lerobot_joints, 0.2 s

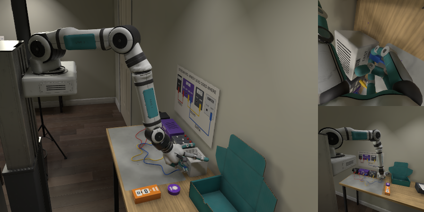R joints 33 74 92 -45 -29 -128, 626 -263 44, 64 0 -77, -62 60 -51, 91, tips 0 -124 123, 14 -5 146, -12 -17 93, -8 13 146, -112 -36 129. Torso joints 947. Base. Camera 178 -1149 745, 30 88 -37, 95 -30 5
{"j1.pos": 32.9, "j2.pos": 74.2, "j3.pos": 92.1, "j4.pos": -45.2, "j5.pos": -28.8, "j6.pos": -128.2, "grip.pos": 57, "thumb_x.pos": 0.0, "thumb_y.pos": -124.1, "thumb_z.pos": 123.4, "index_x.pos": 13.6, "index_y.pos": -5.4, "index_z.pos": 146.1, "middle_x.pos": -12.0, "middle_y.pos": -16.7, "middle_z.pos": 93.4, "ring_x.pos": -8.1, "ring_y.pos": 13.0, "ring_z.pos": 146.0, "little_x.pos": -112.2, "little_y.pos": -36.3, "little_z.pos": 129.2, "t1.pos": 947.3, "forward.pos": 0.0, "left.pos": 0.0, "turn_left.pos": 0.0}

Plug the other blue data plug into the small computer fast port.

{"j1.pos": 32.8, "j2.pos": 74.3, "j3.pos": 92.1, "j4.pos": -44.8, "j5.pos": -29.1, "j6.pos": -128.5, "grip.pos": 48, "thumb_x.pos": 0.0, "thumb_y.pos": -124.9, "thumb_z.pos": 123.6, "index_x.pos": -1.6, "index_y.pos": 1.4, "index_z.pos": 136.7, "middle_x.pos": -12.0, "middle_y.pos": -16.7, "middle_z.pos": 93.4, "ring_x.pos": 1.7, "ring_y.pos": -0.4, "ring_z.pos": 136.7, "little_x.pos": -112.1, "little_y.pos": -36.3, "little_z.pos": 129.3, "t1.pos": 947.3, "forward.pos": 0.1, "left.pos": 0.0, "turn_left.pos": 0.0}
